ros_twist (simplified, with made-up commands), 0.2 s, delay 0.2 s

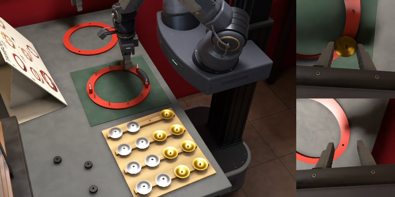R 430 -403 911, 0 0 -100, 21 -98 0, 44. L 332 -46 841, 0 0 -100, -17 -98 0, 43. Camera 681 1041 1766, -27 -66 -70, -93 37 0

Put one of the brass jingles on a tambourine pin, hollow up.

right_twist: {linear: {x: 0.000, y: 0.000, z: 0.000}, angular: {x: 0.00, y: 0.00, z: 0.00}}
right_gripper: {position: 0.044}
left_twist: {linear: {x: -0.001, y: 0.001, z: -0.005}, angular: {x: 0.00, y: 0.00, z: 0.00}}
left_gripper: {position: 0.056}
